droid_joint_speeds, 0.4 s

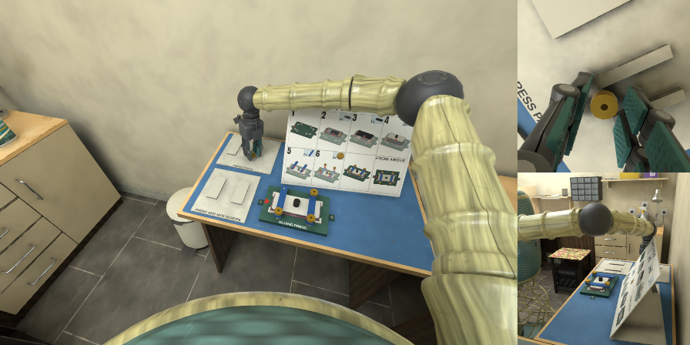R joints 100 19 69 84 -78 -74 29, 822 26 33, 0 -1 -100, 53 -84 0, 33. Torso joints 553. Base. Head 0 46. Camera 131 0 622, 70 0 -72, 0 -100 0

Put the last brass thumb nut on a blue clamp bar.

[0.00, 0.00, 0.00, 0.00, 0.00, 0.00, 0.00, 0.85, 0.000, 0.000, 0.000, 0.000, 0.00, 0.00]
